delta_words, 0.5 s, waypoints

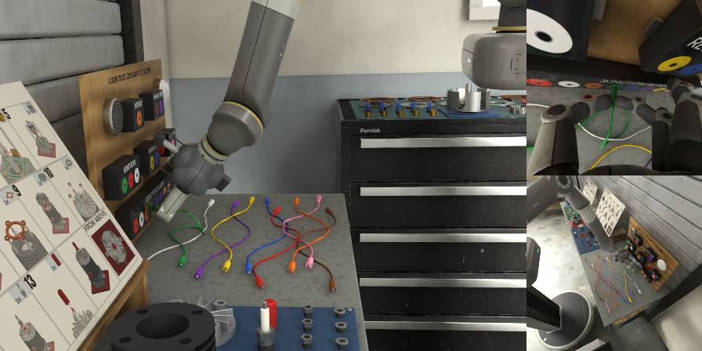R -213 346 1144, -62 69 37, 18 -34 92, 3, tips 0 -15 159, 30 95 176, 0 11 161, -30 94 176. Base. Camera 411, -1 24 97, 100 3 0

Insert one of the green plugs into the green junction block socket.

R left 1 tipaway 0 open 13t500494500i500520489m500507499r500517491
